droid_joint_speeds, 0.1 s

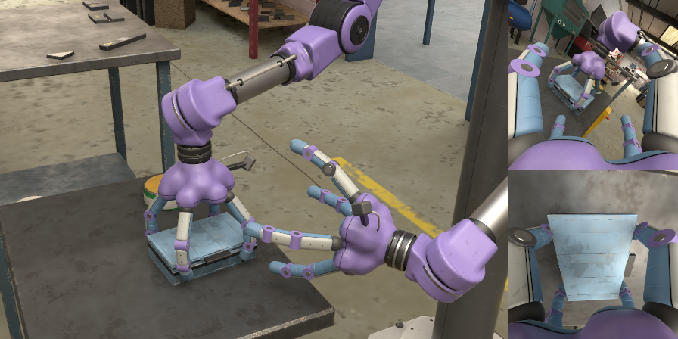R joints 37 0 47 34 -100 -1, 684 -247 25, 1 5 -100, 86 52 3, 153, tips 0 -89 179, 84 2 179, 2 83 179, -87 -3 179. L joints 23 -7 45 119 -88 82, 630 -81 151, 24 -97 5, -18 1 98, 195, tips 0 110 179, 110 0 179, 0 -110 179, -110 0 179. Camera 1312 507 683, -64 -62 -45, -70 71 1

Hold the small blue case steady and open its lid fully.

[-0.04, -0.04, 0.07, -0.02, -0.06, -0.12, 0.29, 0.000, 0.000, 0.000, 0.000, 0.000, 0.000, 0.000, 0.000, 0.000, 0.000, 0.000, 0.000, 0.00, 0.00, 0.00, 0.00, 0.00, 0.00, 0.00, 0.000, 0.000, 0.000, 0.000, 0.000, 0.000, 0.000, 0.000, 0.000, 0.000, 0.000, 0.000]
